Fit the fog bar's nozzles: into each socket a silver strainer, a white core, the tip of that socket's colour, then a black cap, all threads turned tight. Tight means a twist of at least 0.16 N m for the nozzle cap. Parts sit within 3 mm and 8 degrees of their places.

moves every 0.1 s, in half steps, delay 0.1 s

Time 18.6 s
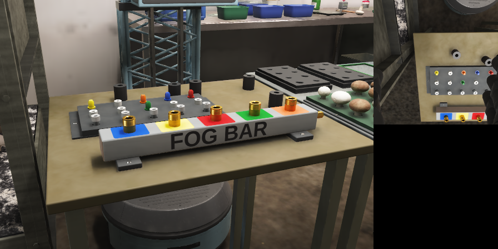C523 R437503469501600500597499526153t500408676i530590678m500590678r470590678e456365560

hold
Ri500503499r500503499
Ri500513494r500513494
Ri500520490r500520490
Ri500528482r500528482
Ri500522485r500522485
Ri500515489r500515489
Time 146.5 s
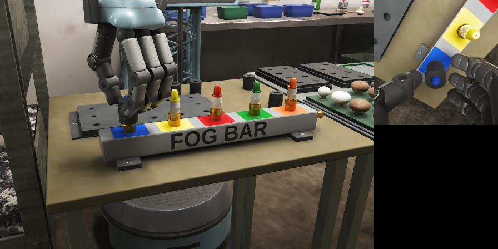C523 R478551388500600500584500445039t500468676i530530678m500530678r470530678e464419485

R499500502500400500500
R498500499500402500500
R498500499500402500500
R500500500500402500500
R500500500500402500500
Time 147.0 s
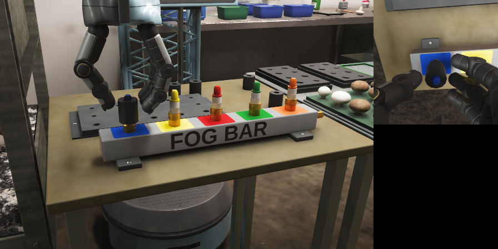C523 R478550388500600500596500529039t500468676i530530678m500530678r470530678e454422486

R500502500499402502500
R500502500499402502500
R501504503500404500500e461524501
R500502500500404500500i500499500m500499500
R498502499500410500500t500503500i500496500m500496500r500496500
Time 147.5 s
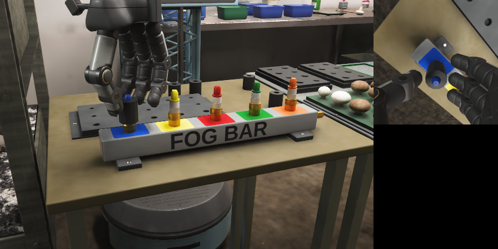C523 R478551388500600500540500592039t500468676i530530678m500530678r470530678e445427486

R500500500499422502500t500505500i500495500m500494500r500495500
R502500501499448502500i500495500
R500498500500476500500t500505500i500495500m500495500r500495500
Rt500505500i500496500m500500499r500495500
Rt500501500i500499500m500498499r500501500
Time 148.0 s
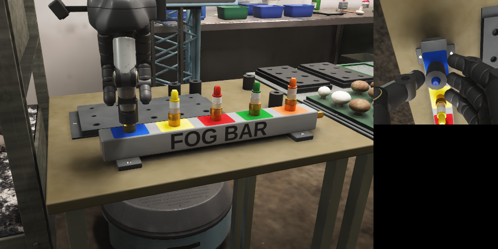C523 R478551388500600500485500599031t500472676i530525678m500526679r470525678e440431486

R500500500500516500500t500508498i500496499m500493498r500497499
R502500501500542500500t500516494i500492497m500487496r500493497
R502500501500568500500t500520492i500490497m500486496r500490497e517488500
R502500501500586500500t500518493i500493497r500493498
R501500503501594498500t500516494i500496499m500485496r500496499
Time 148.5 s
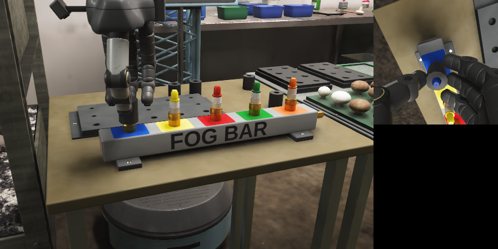C523 R478552388500600500511500599027t500476675i530517676m500526678r470518676e442430486

R503500503501598498500t500514495i500499500r500499500
R503500503500600500500t500512496i500501501m500485496
R504500501500600500500t500510497i500502501m500487497r500502501
R504500501500598500500t500509497i500502501m500488497
R504502501500598500500t500509497i500502501r500502501
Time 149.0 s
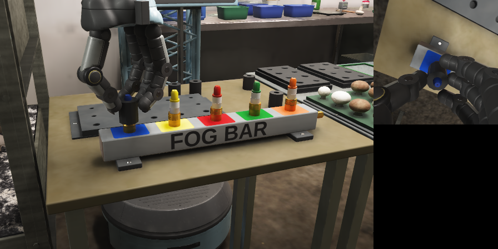C523 R477551388500600500581500558027t500476675i530514676m500526679r470515675e450425485

R504502500500600500500t500508498i500502501m500489498r500502501
R504502500500600500500t500507498r500502501
R504502500500600500500t500507498i500502500e537488499
R503502499500602500500t500506498i500502500m500492498r500502500
R503502499500604500500t500506498i500502500r500502500
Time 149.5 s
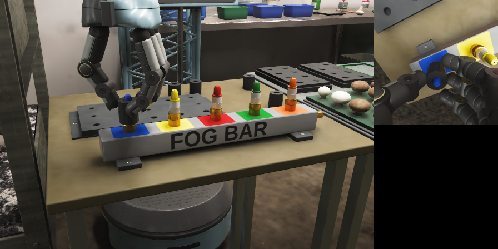C523 R478551388500600500597500476027t500475676i530516677m500525679r470518677e460420485

R503502499500604500500
R503502499500604500500m500491497
R501502498500604500500t500510497i500499500r500499500
R501502498500602500500t500511496m500490497
R501504498500602500500i500498499r500498499
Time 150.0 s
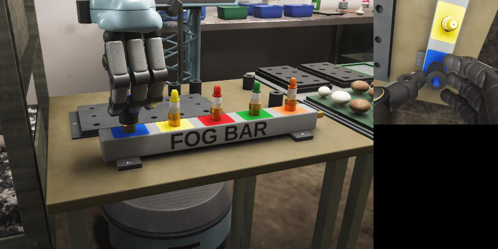C523 R478551388500600500541500409027t500474676i530518677m500525679r470519677e471418484

R501504498500602500500
R501502498500604500500i500499500r500499500
R501502498499604502500
R499504497499604502500t500512496i500499500r500499500e539502497
R498504499500602500500
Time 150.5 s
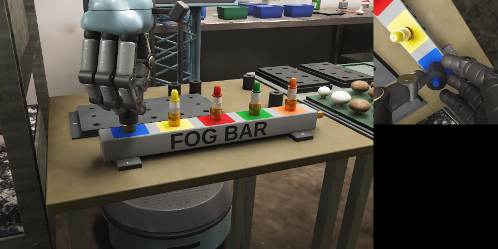C523 R479551388500600500454500411027t500475675i530516676m500525679r470518676e482417484

R498504499500602500500t500511497
R498504499500604500500t500510497
R498504499502604501500i500501500r500501500
R498504499500604500500t500509497
R498504499500602500500
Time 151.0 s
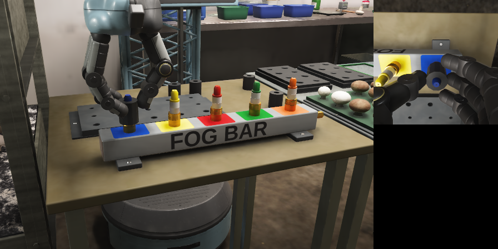C523 R479551387500600500402500480027t500475675i530516676m500525679r470517676e492418483

R497504501499602502500
R497504501502604501500
R497504501502604501500
R497504501500602500500
R499504502499598502500t500510497i500499500m500489497r500499500
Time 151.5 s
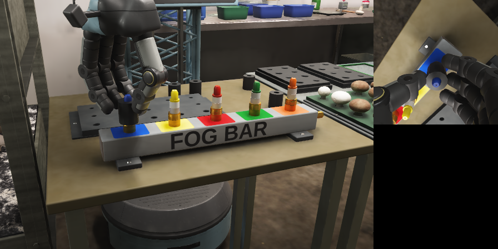C523 R479551387500600500424500565027t500475675i530517676m500525679r470518676e503421483

R499504502501598503500
R499504502502598501500
R499504502500592500500
R499504502500580500500
R499502502500556500500t500505499m500494499
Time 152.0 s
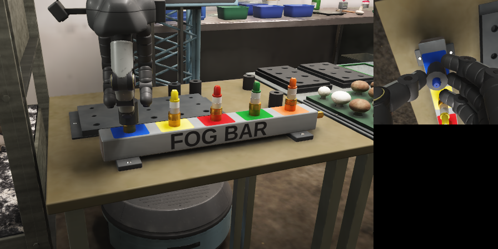C523 R479551387500600500498500600027t500476675i530516676m500526679r470517676e512426482

R499502502500528500500t500499500m500499500
Ri500501500m500501500r500501500
Rt500499500
Rt500499500i500502500m500501500r500502500
Ri500502500m500501500r500502500
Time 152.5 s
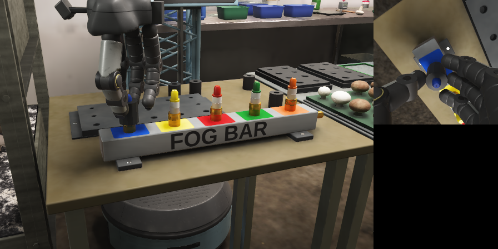C523 R479551387500600500523500597030t500474676i530516676m500527679r470517676e515427482

Rt500495499i500506500m500505499r500506500
Rt500493500i500510501r500509501
Rt500493500i500510501m500503499r500509501
R500498500500496500500t500497501i500508502m500499500r500507502
R500498500500478500500m500499500r500504501
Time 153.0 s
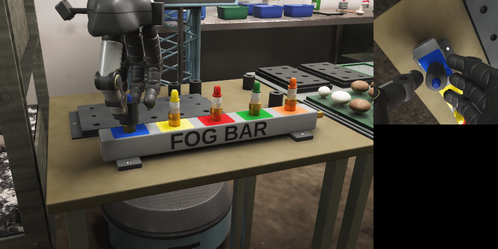C523 R479551387500600500523500597040t500468675i530525677m500531678r470526677e515427482

R500498500500454500500
R499498502500428500500
R500496500500412500500i500501500r500501500
R500498500500404500500
R500498500500402500500
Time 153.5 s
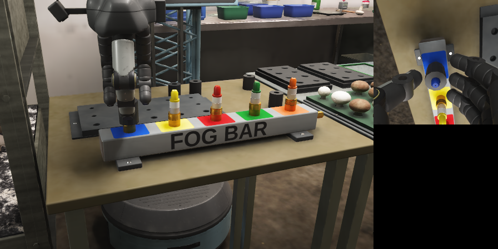C523 R479551387500600500478500598040t500467676i530529678m500530678r470529678e510424483

R499500502501402498500
R500498500501400498500
R500500500501398498500
R500498500500398500500
R499500502500398500500
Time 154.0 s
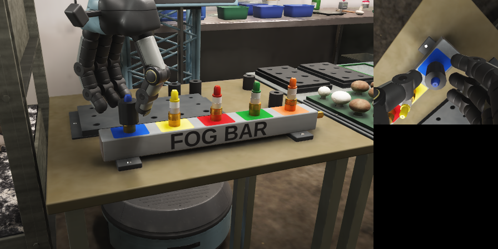C523 R479551387500600500411500546040t500467676i530530678m500530678r470530678e501420483

R502500501500398500500
R500500500501398498500
R500498500501398498500
R500498500500398500500
R502500501500398500500
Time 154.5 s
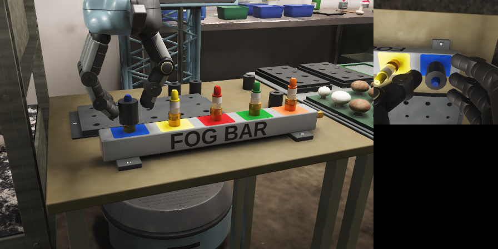C523 R479551387500600500409500460040t500467676i530530678m500530678r470530678e490418483

R500500500500398500500
R498500499501398498500e446498502
R500498500501398498500
R500500500501398498500
R502500501500398500500
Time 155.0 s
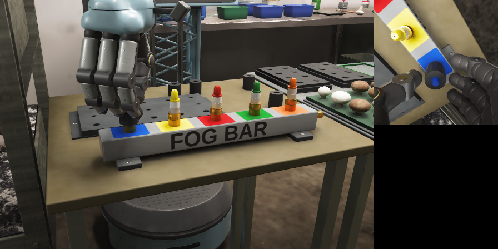C523 R478551387500600500475500403040t500467676i530530678m500530678r470530678e479417484

R500500500500398500500
R499498502500398500500
R497500501500398500500
R500500500500398500500
R501498498500398500500
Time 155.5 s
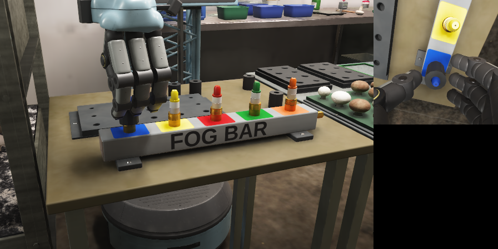C523 R478551388500600500560500420040t500467676i530530678m500530678r470530678e468418485

R500498500500398500500
R500500500500398500500
R499502502500398500500
R500500500500400500500e454518502
R500498500500402500500
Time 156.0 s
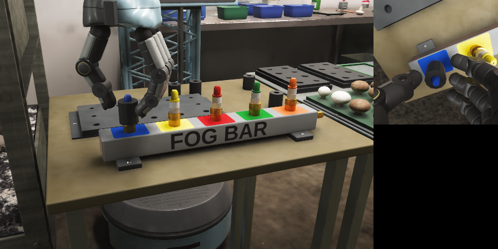C523 R478551388500600500600500497040t500467676i530530678m500530678r470530678e458421485

R500498500500402500500
R500500500500402500500
R500502500499402502500
R498502499499402502500
R500502500500402500500
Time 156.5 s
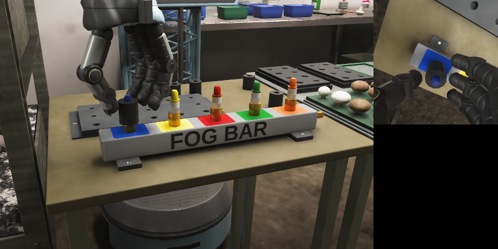C523 R478551388500600500567500574040t500467676i530530678m500530678r470530678e448425486

R500502500500402500500
R497502501500406500500t500503500i500498500m500498500r500498500e463526501
R500502500500418500500t500506500i500495500m500495500r500495500
R500500500500436500500
R500500500500464500500t500506500i500495500m500495500r500495500
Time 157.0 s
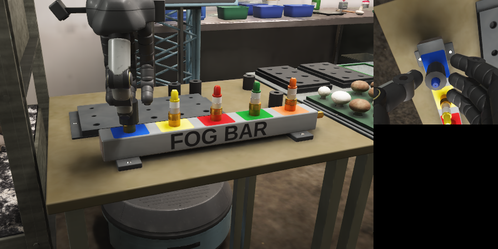C523 R478552388500600500492500600036t500469676i530528678m500529678r470528678e440431486

Rt500505500i500495500m500495500r500495500
Rt500505498i500498499m500498499r500498499
R500500500500506500500t500513495i500494498m500494498r500495498
R500500500500526500500t500520491i500491496m500489496r500492497
R499500502500552500500t500519493i500493498r500493498
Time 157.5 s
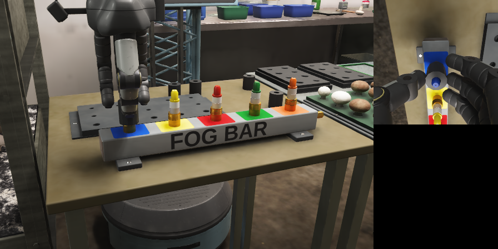C523 R478552388500600500477500597028t500475676i530522677m500526678r470522677e439432486

R501500503500576500500t500518493i500494498m500487496r500494498
R500500504500592500500t500517494r500497499
R500500504500598500500t500515494i500499500r500499500e528478500
R503500503500600500500t500514495
R503500503501600498500t500513496i500501501m500487497r500501501
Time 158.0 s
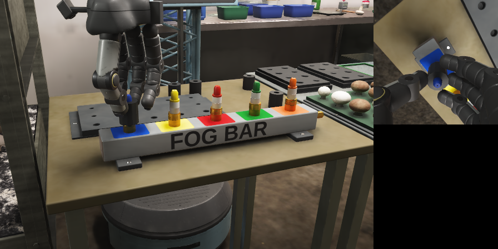C523 R477552387500600500539500592026t500477675i530514675m500527678r470515675e445428485

R503500503500600500500t500512496i500501501r500501501
R503500503500600500500t500511497i500502501m500488497r500502501
R506500502500600500500t500510497m500488497
R506500502500600500500t500509497i500502500m500490497r500502500
R504502500500602500500t500508498i500502501r500502501
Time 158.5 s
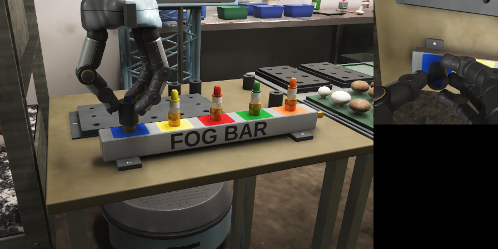C523 R477552388500600500595500530027t500477675i530516676m500527678r470516676e454423485

R504502500500604500500t500507498i500502501m500491498r500502501
R504502500500604500500
R504502500498604499500i500501500r500501500e539488499
R505502498498604499500i500501500m500492498r500501500
R503502497500604500500t500507498m500493498
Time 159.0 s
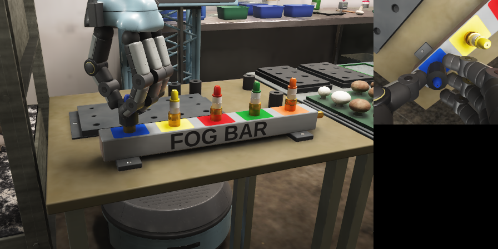C523 R478552388500600500584500445027t500476676i530518677m500526678r470518677e464419485

R503502497500606500500
R503502497500606500500t500508497
R501502496500604500500t500509497m500492498
R501504496500604500500
R501502496498604499500t500512496i500498499m500491498r500498499
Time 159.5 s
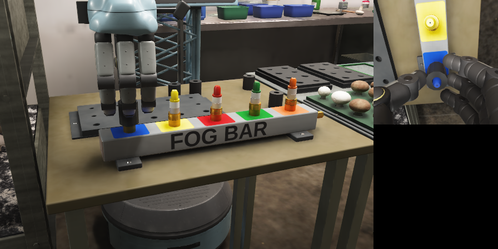C523 R478552388500600501509501400027t500475676i530518677m500526678r470519677e475418484

R501502498498606499500t500519492i500495498m500487496r500495498
R499504497500606500500t500522491i500493498m500485496r500493498
R499504497499604502500t500522491i500493498m500484495r500493498e540506496
R497502497499604502500m500483495
R497502497500604500500i500498499r500498499
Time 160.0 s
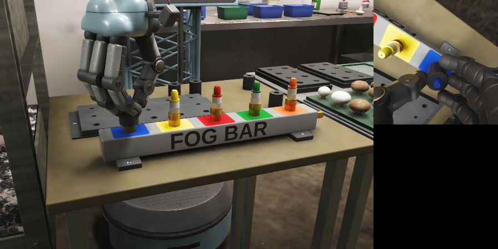C523 R479552388500600500428500431026t500477675i530513675m500526678r470513675e486418484

R495502496500606500500t500520492
R494502498500606500500
R494502500499604502500
R494504500500604500500
R493504502500606500500
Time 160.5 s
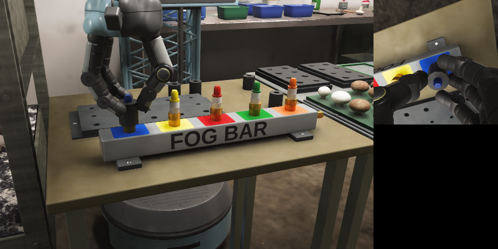C523 R480551387500600500401500513026t500478675i530510674m500527678r470511674e496419483

R495504502500606500500
R495504502502604501500
R493502502502604501500
R489502500499602502500m500480493
R492502504499602502500
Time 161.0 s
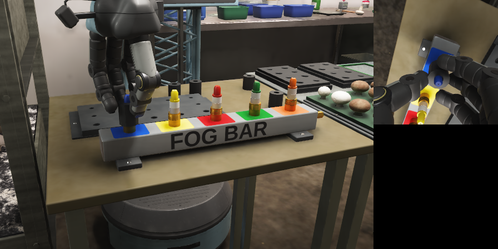C523 R480551387500600500447500585026t500478675i530510674m500528679r470511674e507423482

R492500505499598502500t500511496m500488497
R488502504502586501500t500502499m500499500
R487502506502564501500t500499500i500501500m500501500
R490502505500534500500i500502500m500502500r500501500
R494500504t500501499m500502500r500502500
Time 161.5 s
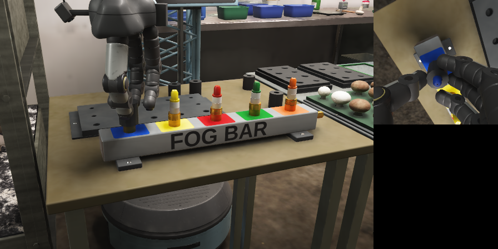C523 R480552386500600500518500598029t500476675i530510674m500527678r470511674e515428482

R497500503500504500500t500501499i500502500m500502500
Rt500498499i500504500m500504500r500505500
Rt500493500i500514503m500507500r500513503
Rt500491500i500516503m500505499r500515503
Ri500514503m500502499r500513503
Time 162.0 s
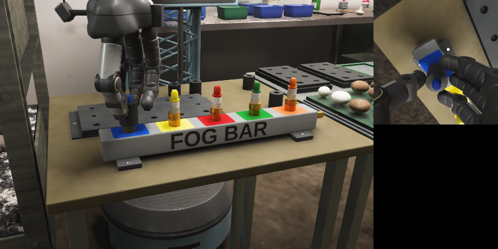C523 R479552387500600500524500597036t500473675i530516674m500532679r470516674e515428482

R502498501t500497501i500508502m500498500r500508502
Rm500497500
R502498501i500502501
Rm500498500r500502500
Ri500501500r500501500
Ri500501500
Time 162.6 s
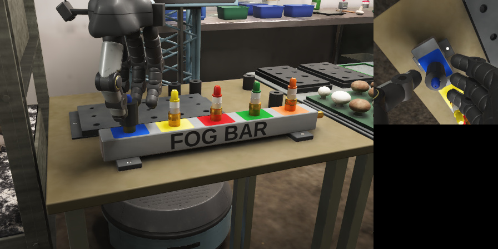C523 R479551387500600500524500597042t500467676i530530678m500532678r470531678e515428482

hold
R500490500
R499474502
R503456516500494500500
R507446534500486500500
R515460565500474500500
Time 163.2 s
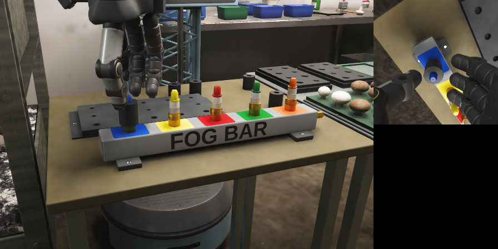C523 R480546389500600500521500598042t500467676i530531678m500531678r470531678e515424484

R519482592500460500500
R524504609502448501500
R521508610502440501500
R521512610502434501500
R521514610502430501500e475434551
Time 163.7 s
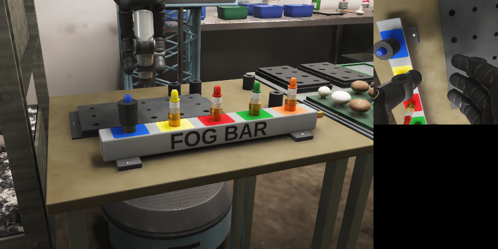C523 R484543412500600499481501598042t500467676i530531678m500531678r470531678e517406497

R523518611503428499500
R522518608503428499500
R520520608503428499500
R523522606502430501500
R523524606500432500500
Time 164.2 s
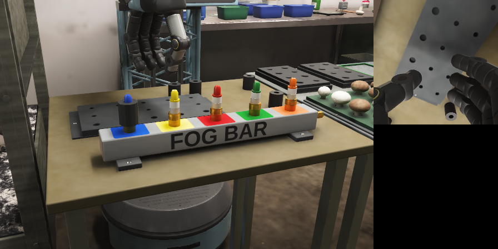C523 R489548440500600500427500568042t500467676i530531678m500531678r470531678e510390510

R521528606500438500500
R519530601503446499500
R517534594503454499500
R513534569503466499500
R508530543500480500500
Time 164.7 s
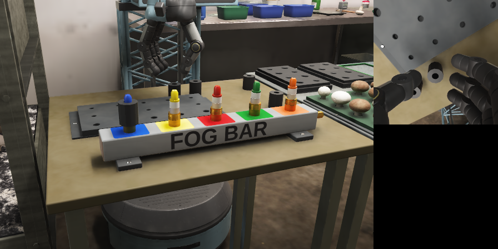C523 R494556465500600500403500525042t500467676i530531678m500531678r470531678e504384517

R504518518500492500500
hold
R500500500
hold
hold
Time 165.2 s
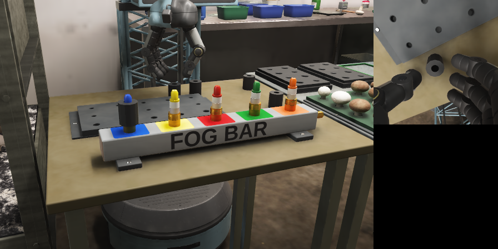C523 R495559469500600500402500520042t500467676i530531678m500531678r470531678e502384515

hold
hold
R498500499
hold
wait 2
R501508498
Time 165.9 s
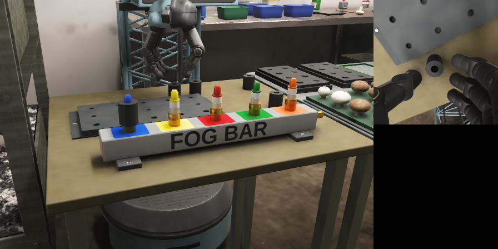C523 R495560469500600500402500520042t500467676i530531678m500531678r470531678e502384515

R500514494
R500524494
R500526496
R501528498
R503526499
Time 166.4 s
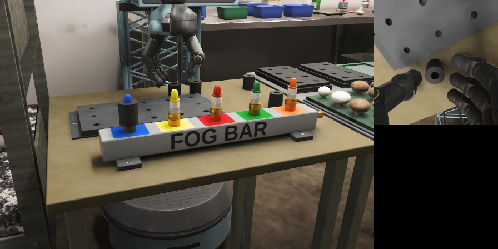C523 R495564468500600500402500520042t500467676i530531678m500531678r470531678e502387511

R502522501
R500514500t500502500i500499500m500499500r500499500
R498508499t500505500i500495500m500495500r500495500
Rt500505500
R500502500t500505500m500495500r500495500
